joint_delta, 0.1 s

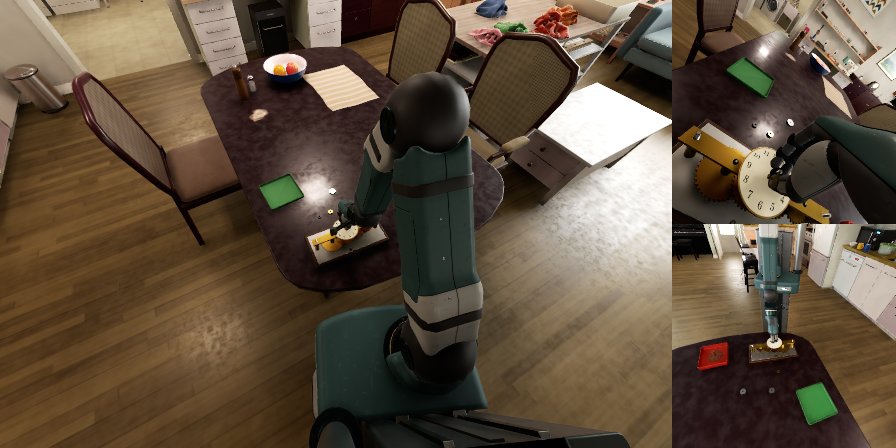R joints -11 33 135 -25 1, 481 98 120, -2 0 -100, 98 18 -2, 6, tips 14 35 124, 24 56 124, 6 56 125. Torso joints 675. Base. Camera 9 168 863, 54 -4 -84, -8 -100 0

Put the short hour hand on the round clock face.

R500507498495500494t501514495i499493497m500492496 B500500500
